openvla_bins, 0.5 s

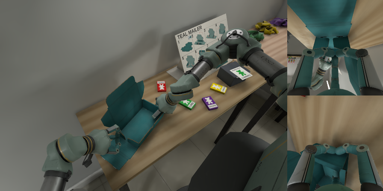R 72 78 819, -30 41 86, 29 90 -32, 9, tips 0 -5 131, 7 5 127, -18 15 132. L -108 171 666, 48 6 87, -87 5 48, 4, tips 0 10 133, 9 -5 133, -8 -6 132. Base. Camera 675, -4 -67 -74

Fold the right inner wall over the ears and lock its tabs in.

128 128 128 128 128 128 0 128 128 128 128 128 128 128 128 128 128 128 129 128 129 128 8 128 128 128 128 128 128 128 128 128 128 128 128
